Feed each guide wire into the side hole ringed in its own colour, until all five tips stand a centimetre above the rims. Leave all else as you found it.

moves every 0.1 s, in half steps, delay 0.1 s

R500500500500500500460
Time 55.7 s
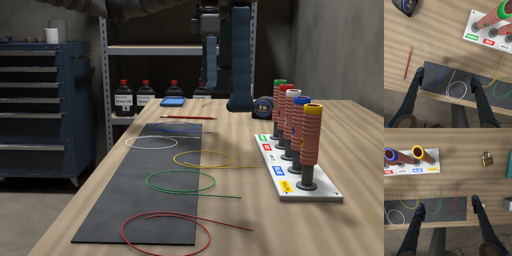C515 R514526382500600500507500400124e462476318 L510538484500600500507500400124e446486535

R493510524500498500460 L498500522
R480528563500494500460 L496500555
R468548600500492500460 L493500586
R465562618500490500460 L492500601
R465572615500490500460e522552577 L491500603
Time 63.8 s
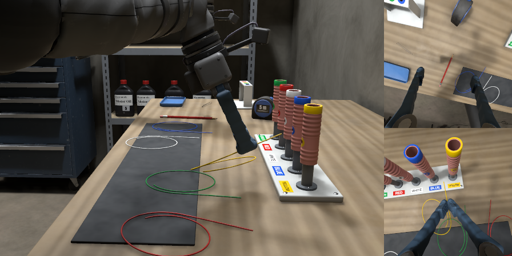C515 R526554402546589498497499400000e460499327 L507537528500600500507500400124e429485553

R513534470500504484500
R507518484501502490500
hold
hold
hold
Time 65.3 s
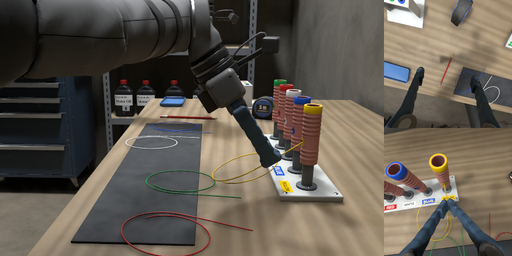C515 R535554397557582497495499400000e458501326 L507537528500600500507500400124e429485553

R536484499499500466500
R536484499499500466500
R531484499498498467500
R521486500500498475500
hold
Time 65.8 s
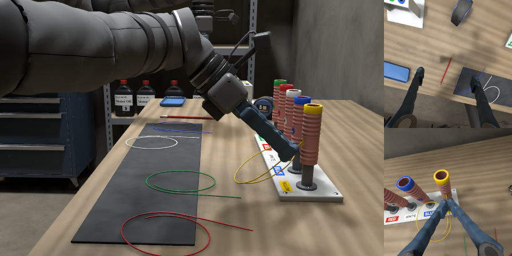C515 R541551397574567497496500400000e456504325 L507537528500600500507500400124e429485553

R504496500
hold
hold
R500500500
R500500500500500500513
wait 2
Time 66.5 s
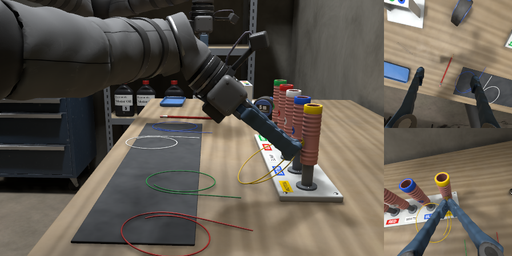C515 R542550397575566497496500400000e456504324 L507537528500600500507500400124e429485553

hold
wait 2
R498502501
R488516500
R475532500499500503500
R463546500
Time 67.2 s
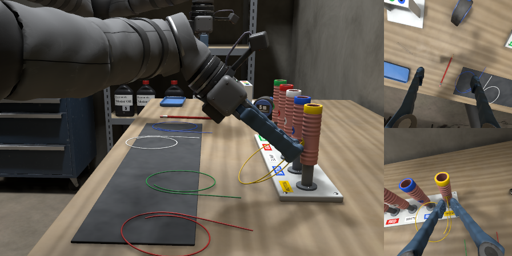C515 R540552397575566497496500400013e455506324 L507537528500600500507500400124e429485553

R460548502500500504500
R469538501
hold
hold
hold
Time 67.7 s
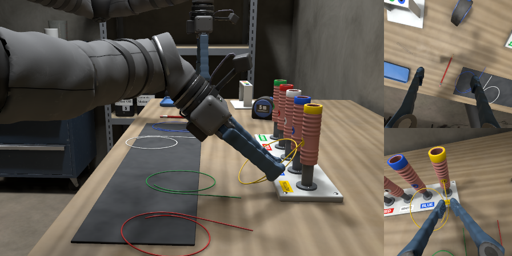C515 R535559397574567497496500400013e452509323 L507537528500600500507500400124e429485553

hold
R500500500500502500487
hold
hold
hold
hold
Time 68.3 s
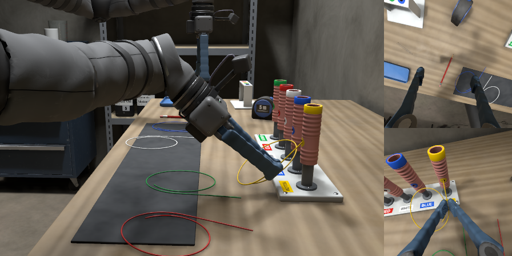C515 R535559397574567496495500400000e452509324 L507537528500600500507500400124e429485553

hold
R504496500
R513486499
R521478500e513480502
R525472500
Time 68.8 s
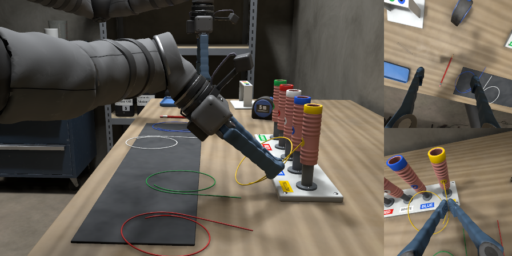C515 R537557397574567496495500400000e453508324 L507537528500600500507500400124e429485553

R525472500
R527470499
R522474499499498498500
hold
R506492499
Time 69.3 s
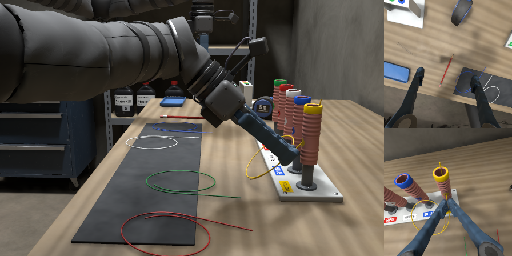C515 R541552397574567497496500400000e456505325 L507537528500600500507500400124e429485553

hold
hold
hold
hold
hold
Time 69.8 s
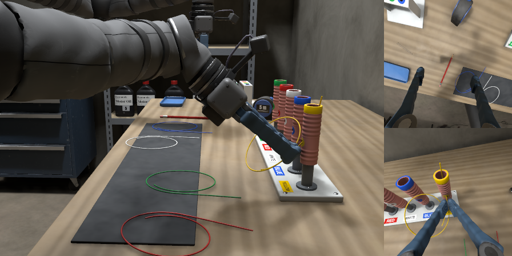C515 R542552397574567497496499400000e456505324 L507537528500600500507500400124e429485553

hold
hold
hold
hold
hold
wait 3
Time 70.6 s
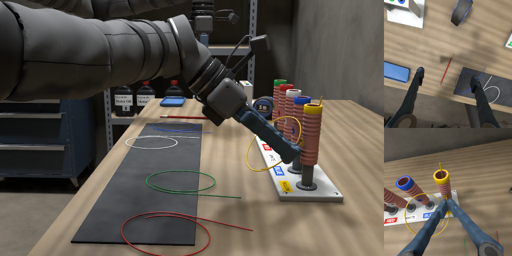C515 R542552397574567497496499400000e456505324 L507537528500600500507500400124e429485553

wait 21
R500500500500502500515
hold
hold
hold
hold
hold
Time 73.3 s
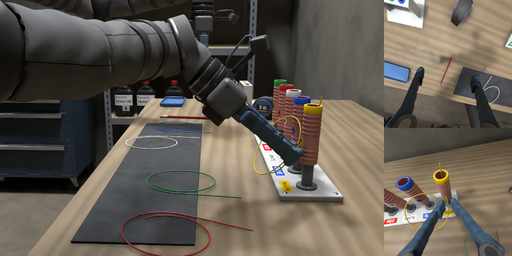C515 R542552397574567496495499400015e456505325 L507537528500600500507500400124e429485553

R498498501
R485486502
R467472502501500502500
R446466498503504510500
R430468493506512524500e501488490
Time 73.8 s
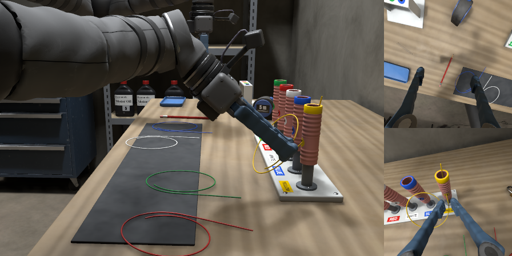C515 R537548397574568496495500400015e455505323 L507537528500600500507500400124e429485553

R421480484509520534500e504484491
R418488477511522540485
R418500468512524542500
R418508463510524543500
R420516459510524543500
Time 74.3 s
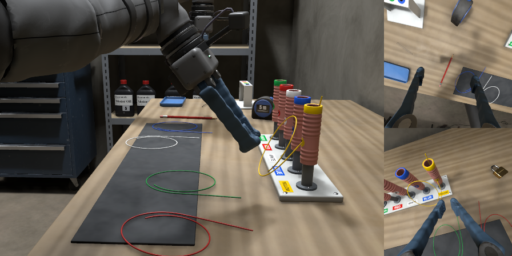C515 R521546392553584493480505402001e455501320 L507537528500600500507500400124e429485553

R423522456510524543500
R426528454512524542500
R430534452512524542500
R434542454512522542500
R439550456510522543500
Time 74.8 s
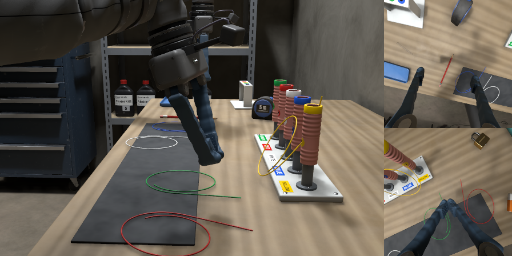C515 R504553382523597495461504408000e452499313 L507537528500600500507500400124e429485553

R450558464512522542500
R462562473511522540500
R474552482508518530500
R487532489505510518500
R494516497502504508500
